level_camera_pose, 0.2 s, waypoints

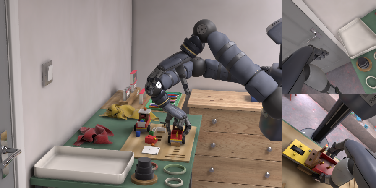R 165 640 1917, 1 100 1, 99 0 -16, 45, tips 15 16 124, 24 76 125, 8 76 124, -10 43 56, -22 42 51. L 96 350 1471, 0 100 0, 100 0 -6, 96, tips 15 12 123, 21 -106 124, 4 -106 125, -13 -107 122, -28 -104 102. Camera 1550, 0 24 97, 100 -2 0
R541660729501600501599500484045t500500500i500500500m500500500r500500500l500500500 L524588618500600500600500494096t500500500i500500500m500500500r500500500l500500500

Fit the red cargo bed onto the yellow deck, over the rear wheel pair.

R541660730501600501599499484049t500497500i500503500m500503500r500500501 L524587618
